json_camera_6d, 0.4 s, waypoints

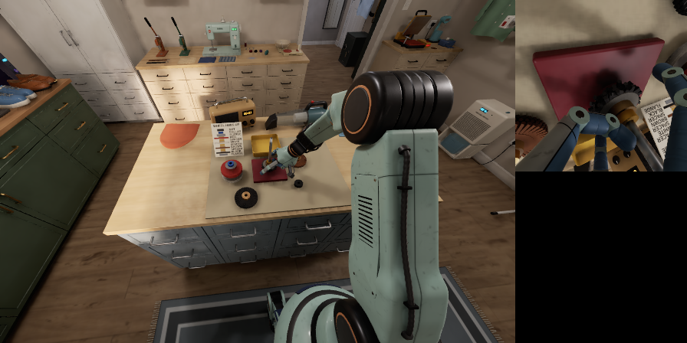R 79 -20 807, -42 40 81, -80 -58 -13, 102, tips 0 28 100, 65 37 147, -65 37 147. Base. Head -6 51. Camera 667, 0 -63 -78
{"arm": {"position": [0.079, -0.020, 0.807], "rotation": [-0.420, 0.706, -0.570, -0.803, -0.582, -0.129], "gripper": 0.102, "thumb": [0.000, 0.028, 0.100], "index": [0.065, 0.037, 0.147], "middle": [-0.065, 0.037, 0.147]}, "base": [0.000, 0.000, 0.000], "head": [-0.109, 0.892]}

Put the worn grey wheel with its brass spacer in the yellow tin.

{"arm": {"position": [0.079, -0.019, 0.808], "rotation": [-0.420, 0.706, -0.570, -0.803, -0.582, -0.130], "gripper": 0.090, "thumb": [0.000, 0.027, 0.097], "index": [0.054, 0.031, 0.148], "middle": [-0.055, 0.032, 0.148]}, "base": [0.000, 0.000, 0.000], "head": [-0.109, 0.891]}
